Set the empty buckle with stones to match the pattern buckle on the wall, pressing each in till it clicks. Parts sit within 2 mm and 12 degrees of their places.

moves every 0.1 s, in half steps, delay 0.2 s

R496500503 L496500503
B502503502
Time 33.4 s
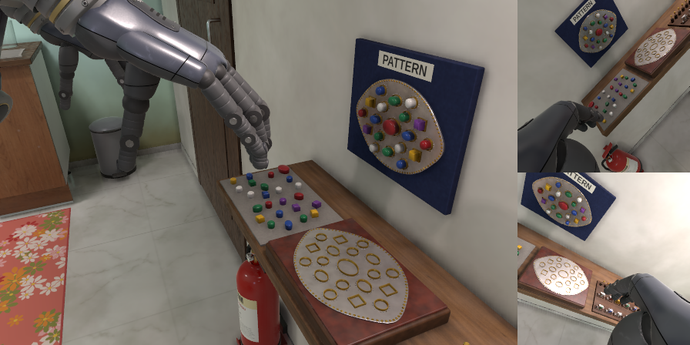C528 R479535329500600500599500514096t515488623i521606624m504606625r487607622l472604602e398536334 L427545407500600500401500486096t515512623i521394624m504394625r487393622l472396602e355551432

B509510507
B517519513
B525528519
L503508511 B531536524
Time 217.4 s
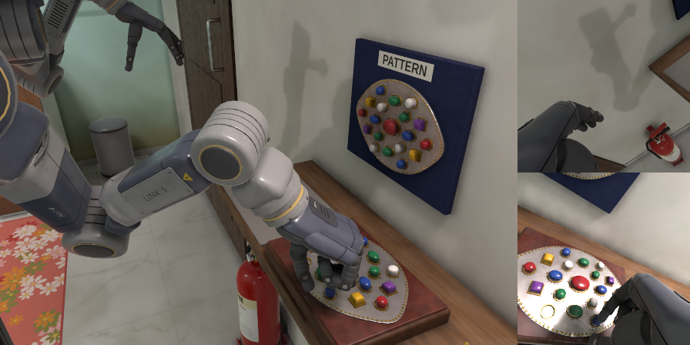C528 R514590344496600501600504502007t515529625i516559624m507544574r490540566l479539560e433580368 L433545479500600500407500463096t515512623i521394624m504394625r487393622l472396602e358551486

R490494502i498511503e519486517
R488488516497498506500i499510502e510486519
R484484536499496501500i499504500e491490513
R475484555500496500500i501496498
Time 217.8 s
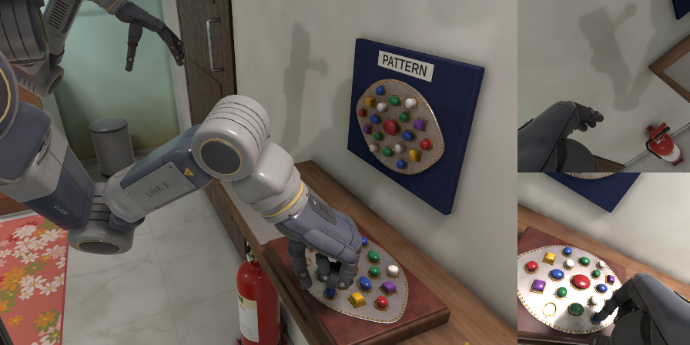C528 R513589344493600501600507502008t515530625i515563626m507544574r490540566l479539560e434579369 L433546479500600500407500463096t515512623i521394624m504394625r487393622l472396602e358551486

R469488571501494499500i501494498
R465494587500492497500
R463498596500492497500i500498499
R460500599501492499500e449498500
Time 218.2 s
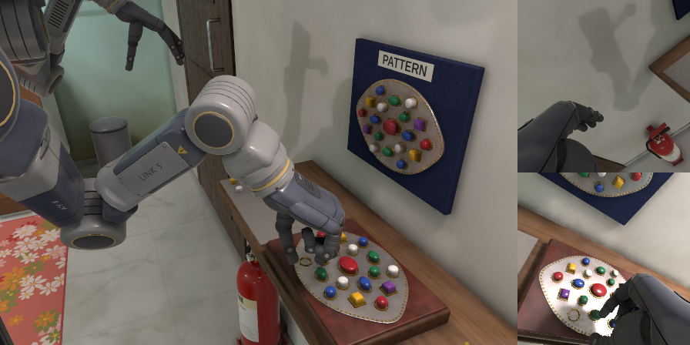C528 R508586355493600500600507506010t515530625i515566626m507544574r490540566l479539560e428579371 L434545479500600500407500463096t515512623i521394624m504394625r487393622l472396602e358551486

R459500600501492499500e456492504
R460500601501492499500e463492502
R462502600500492497500e469492502
R460502599500492497500e473490506
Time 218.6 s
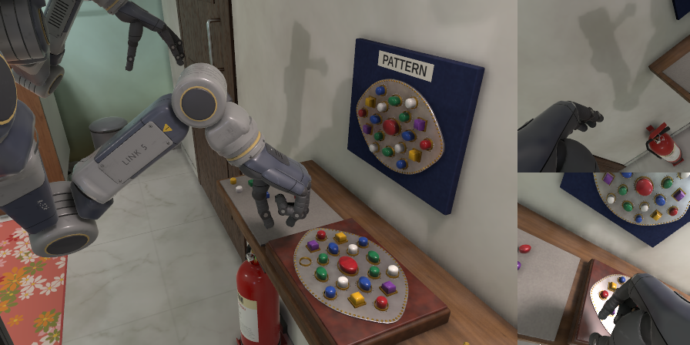C528 R500586376494600500599505512008t515530625i515564625m507544574r490540566l479539560e415579369 L434545479500600500407500464096t515512623i521394624m504394625r487393622l472396602e358551486

R460504599500492497500e476488508
R460506599501492499500
R462508597501492499500
R464512591501494496500
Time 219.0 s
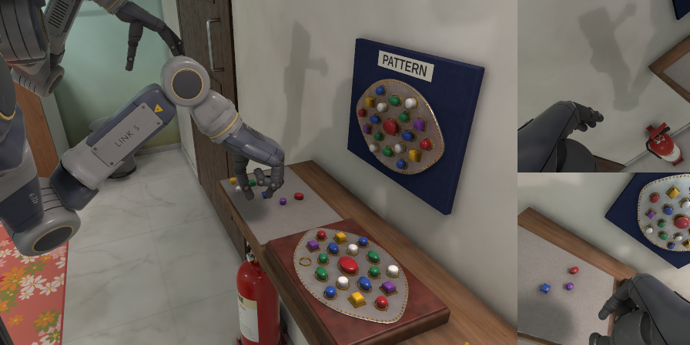C528 R492586398497600499598504518008t515530625i515564625m507544574r490540566l479539560e408577369 L434545479500600500407500463096t515512623i521394624m504394625r487393622l472396602e358551486

R467516585501494496500
R471522568501492499500
R479528551501492499500e496498502
R486530528501494499500e497504495
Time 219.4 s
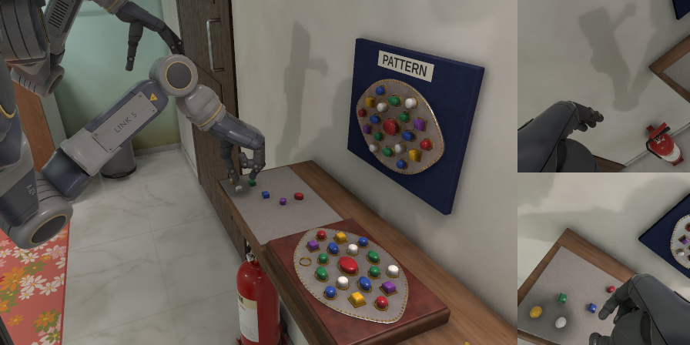C528 R485589419499600499597501523008t515530625i515564625m507544574r490540566l479539560e405575371 L434545479500600500407500463096t515512623i521394624m504394625r487393622l472396602e358551486

R493526510501494499500e501508490
R499514501
R497504500
hold
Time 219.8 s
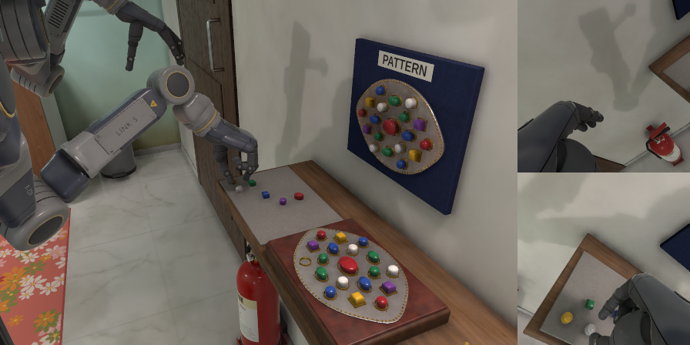C528 R482594426499600500596501527008t515530625i515564625m507544574r490540566l479539560e404576370 L434545479500600500407500464096t515512623i521394624m504394625r487393622l472396602e358551486

hold
R499512499
R499524499
R497524500
